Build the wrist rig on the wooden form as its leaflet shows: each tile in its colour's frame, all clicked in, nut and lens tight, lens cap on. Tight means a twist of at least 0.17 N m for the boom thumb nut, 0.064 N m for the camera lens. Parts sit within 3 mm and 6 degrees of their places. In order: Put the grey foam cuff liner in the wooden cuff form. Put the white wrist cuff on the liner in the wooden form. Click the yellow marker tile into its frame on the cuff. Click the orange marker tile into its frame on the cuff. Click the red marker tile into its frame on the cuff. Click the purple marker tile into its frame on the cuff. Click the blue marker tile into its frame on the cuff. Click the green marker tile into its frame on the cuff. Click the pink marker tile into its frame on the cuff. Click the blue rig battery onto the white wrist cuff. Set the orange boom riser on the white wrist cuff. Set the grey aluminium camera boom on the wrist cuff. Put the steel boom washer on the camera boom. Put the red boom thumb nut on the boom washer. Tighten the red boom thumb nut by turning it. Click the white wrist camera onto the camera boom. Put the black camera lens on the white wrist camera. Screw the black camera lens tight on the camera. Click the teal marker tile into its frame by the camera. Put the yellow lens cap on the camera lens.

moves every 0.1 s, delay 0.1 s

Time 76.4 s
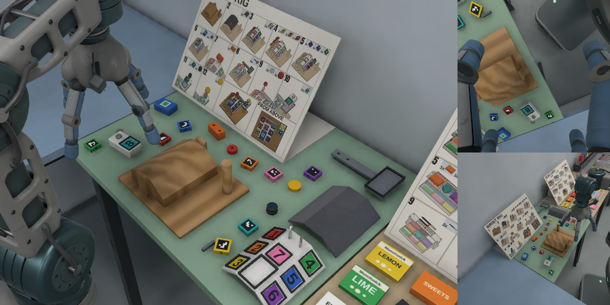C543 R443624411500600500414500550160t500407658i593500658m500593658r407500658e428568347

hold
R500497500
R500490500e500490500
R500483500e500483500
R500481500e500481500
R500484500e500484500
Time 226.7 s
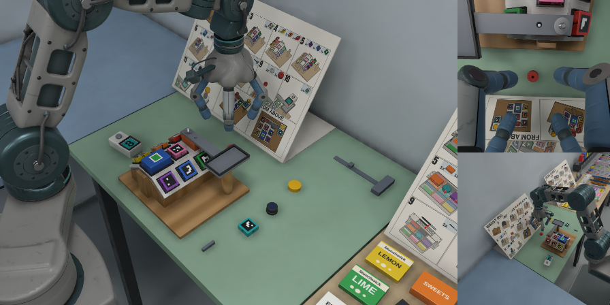C543 R495658455499600500498500600067t500461658i547500658m500547658r453500658e439569416

R504539502500486499500t500506500i487500500m500487500r513500500
R502528501500493499500i494500499m500494499r506500499
R500515499500497500500t500508497i489500496m500489496r511500496
Rt500502500i494500500m500494500r506500500
Rt500507497i488500496m500488496r512500496
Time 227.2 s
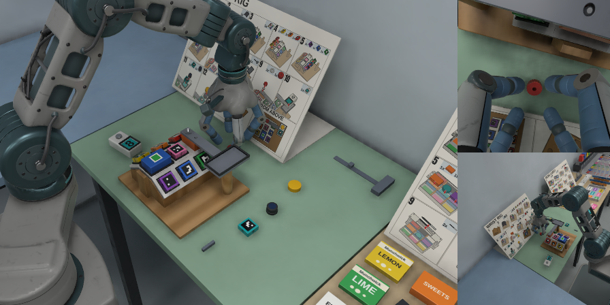C543 R497673456500600499480501598039t500473656i531500656m500531656r469500656e445574420

Rt500513494i478500491m500478491r522500491
R500501500t500501500i498500500m500498500r502500500
R500509500501500499500t500493503i507500504m500507504r493500504
R499516500
R499517500t500495502
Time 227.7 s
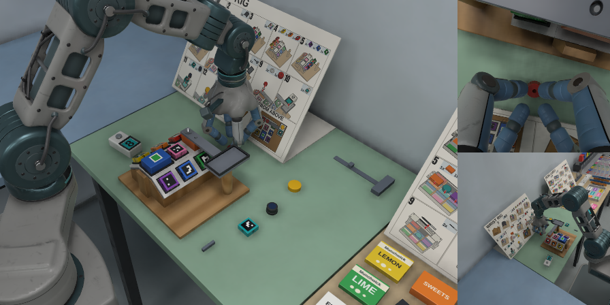C543 R497676456500600500480500598031t500474656i524500656m500524656r476500656e445574420

R500515500i503500501
R500509500
hold
hold
Rt500512500i488500500m500488500r512500500
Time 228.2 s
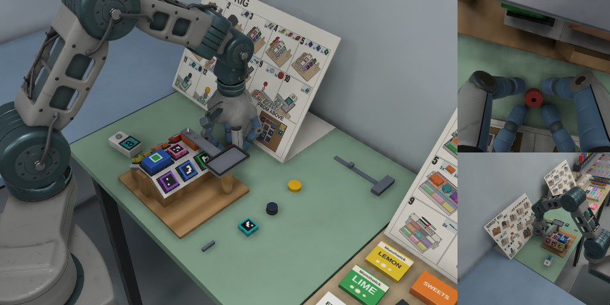C543 R497681456501600500480500598037t500472658i528500657m500528658r472500658e447576422

hold
Rt500507500i494500500m500494500r506500500
Rt500504498i494500497m500493497r507500497
Rt500507495i488500493m500488493r512500493
Rt500509495i485500492m500484492r516500492
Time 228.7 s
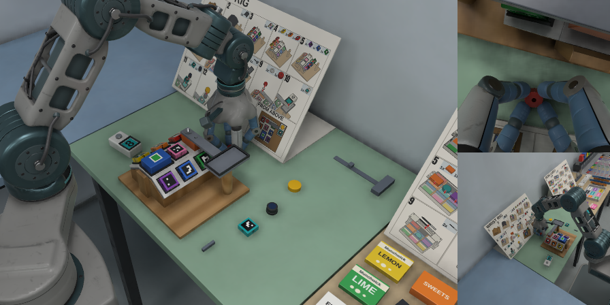C543 R497681456501600500480500598021t500480658i520500657m500520658r480500658e447576422

hold
Rm500486493r514500493
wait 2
R500490500
R499479499500498500500
R497468498500486500500
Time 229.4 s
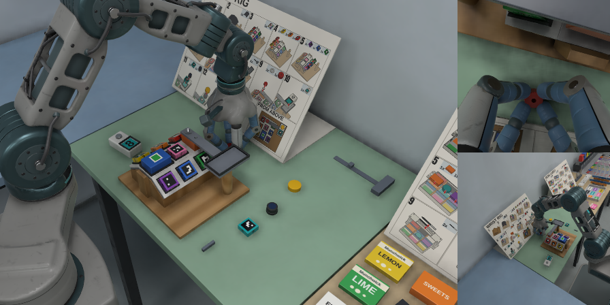C543 R497678456501600500479500598019t500481657i519500657m500519657r481500657e446575421

R494462497500473500500
R492458496500465500500e481489489
R490458496499461501500e481489489
R487460495499459501500
R486464493499459500500
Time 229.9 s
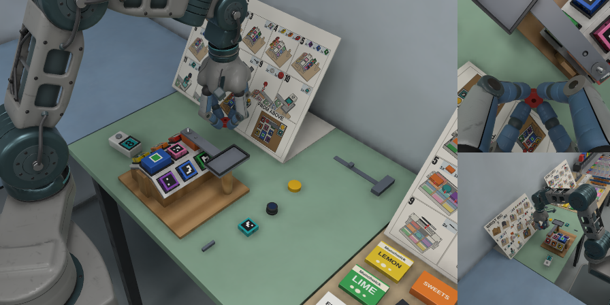C543 R492657454500600501430500571019t500481657i519500657m500519657r481500657e437568415

R481471491500459500500
R475478489499459501500
R470487486499460500500
R467496484500462500500
R473506487500471500500
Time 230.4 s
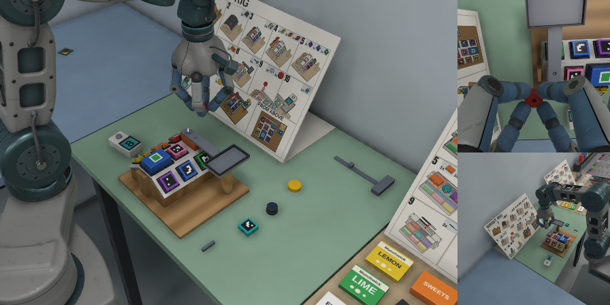C543 R479645448501600501400501503019t500481657i519500657m500519657r481500657e425562407

R483511492499482501500
R492509497499492501500
hold
hold
hold
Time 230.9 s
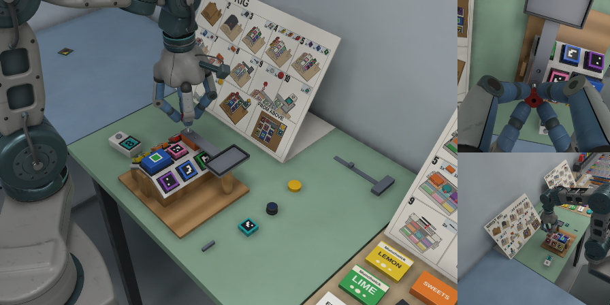C543 R473648445500600500402500480019t500481657i519500657m500519657r481500657e418561403

R501508499
R501515498500500501500
R501514499
R501509499
R500506500
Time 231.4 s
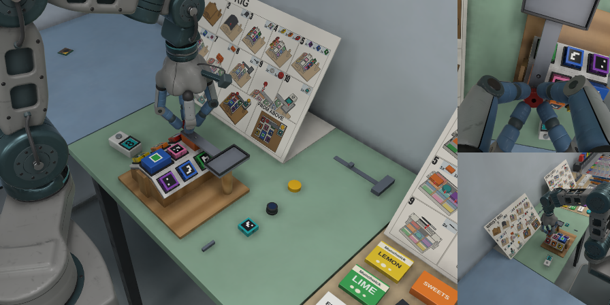C543 R473653445499600500402499480019t500481657i519500657m500519657r481500657e420561404

R500506500
hold
hold
hold
R500501499500516500500
R500501499500534500500
